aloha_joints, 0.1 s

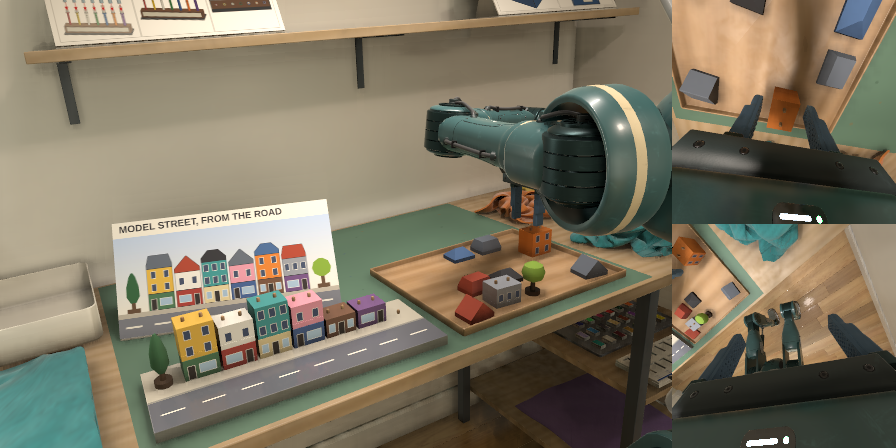R joints 137 66 -108 117 122 -98 60, 346 -262 1097, 1 12 -99, -12 -99 -12, 110. L joints 90 13 -97 71 93 -84 -15, 530 40 878, -1 1 -100, 96 29 -1, 55. Torso joints 346. Base. Camera -555 619 1290, 94 -13 -32, -16 -98 -7
[1.575, 0.228, -1.696, 1.241, 1.618, -1.466, -0.270, 0.50, 2.391, 1.146, -1.883, 2.045, 2.137, -1.713, 1.040, 1.00, 0.346, 0.000, 0.000, 0.000]

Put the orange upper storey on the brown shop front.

[1.567, 0.123, -1.713, 1.102, 1.630, -1.447, -0.306, 0.50, 2.397, 1.140, -1.879, 2.037, 2.145, -1.721, 1.040, 1.00, 0.342, 0.000, 0.000, 0.000]
